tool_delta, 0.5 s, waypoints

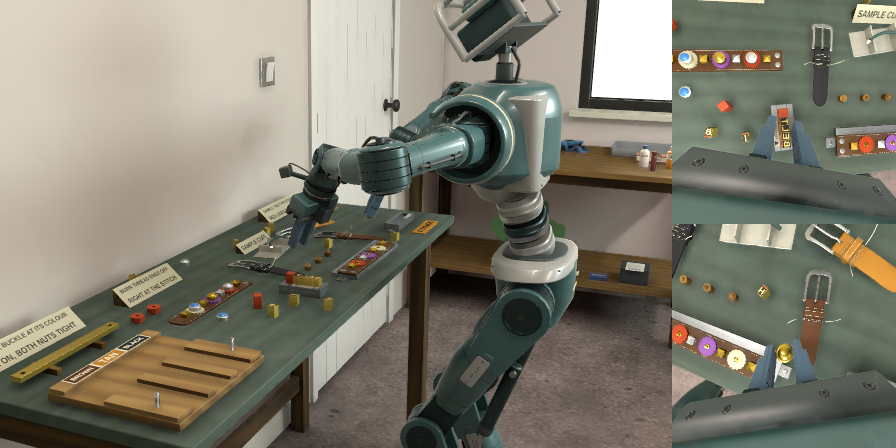R 91 544 2086, -41 91 -8, -16 1 99, 23. L -81 508 1698, -34 90 27, 61 0 79, 23. Base. Camera 632, 0 27 96, 100 0 0

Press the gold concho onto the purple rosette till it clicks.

R523380515515500468477 L500500500
